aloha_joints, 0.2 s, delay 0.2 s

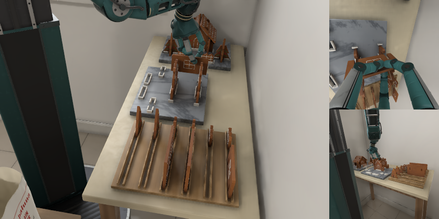R joints -91 37 59 18 -94 73, 82 533 131, 33 24 -91, 89 25 39, 4, tips 0 -8 150, 7 4 149, -13 7 152. Torso joints 756. Base. Camera 823 -107 658, -64 45 -62, 54 84 5
[-1.595, 0.639, 1.034, 0.321, -1.642, 1.270, 0.03, 0.000, -0.008, 0.150, 0.007, 0.004, 0.149, -0.013, 0.007, 0.152, 0.756, 0.000, 0.000, 0.000]

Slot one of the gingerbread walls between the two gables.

[-1.593, 0.642, 0.958, 0.321, -1.577, 1.238, 0.00, 0.000, 0.003, 0.144, -0.007, -0.004, 0.139, 0.010, -0.006, 0.138, 0.756, 0.000, 0.000, 0.000]
